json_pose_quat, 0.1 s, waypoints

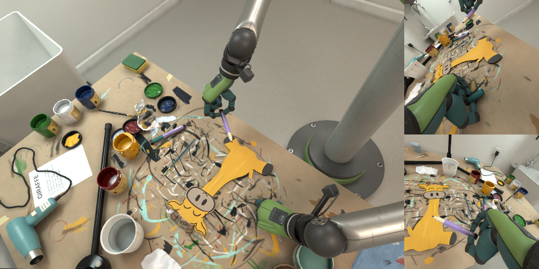R 636 61 863, -10 26 -96, 99 1 -10, 1, tips 17 35 107, 20 57 107, 7 45 63, -10 43 56, -22 42 51. L 570 361 755, -6 -6 -100, -71 70 0, 10, tips 18 -29 106, 18 -64 107, 6 -43 73, -10 -41 66, -21 -39 60. Camera 686 489 1492, 3 -52 -86, -97 19 -15
{"right": {"position": [0.636, 0.061, 0.863], "rotation": [0.130, -0.703, -0.697, -0.057], "gripper": 0.001, "thumb": [0.017, 0.035, 0.107], "index": [0.020, 0.057, 0.107], "middle": [0.007, 0.045, 0.063], "ring": [-0.010, 0.043, 0.056], "little": [-0.022, 0.042, 0.051]}, "left": {"position": [0.570, 0.361, 0.755], "rotation": [0.040, 0.387, -0.921, 0.018], "gripper": 0.010, "thumb": [0.018, -0.029, 0.106], "index": [0.018, -0.064, 0.107], "middle": [0.006, -0.043, 0.073], "ring": [-0.010, -0.041, 0.066], "little": [-0.021, -0.039, 0.060]}}

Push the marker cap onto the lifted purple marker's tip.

{"right": {"gripper": 0.000, "thumb": [0.018, 0.040, 0.105], "index": [0.020, 0.051, 0.103], "ring": [-0.011, 0.044, 0.056], "little": [-0.022, 0.042, 0.050]}, "left": {"position": [0.570, 0.361, 0.753], "rotation": [0.042, 0.387, -0.921, 0.018], "gripper": 0.006, "thumb": [0.018, -0.031, 0.106], "index": [0.019, -0.060, 0.107], "middle": [0.006, -0.043, 0.074]}}
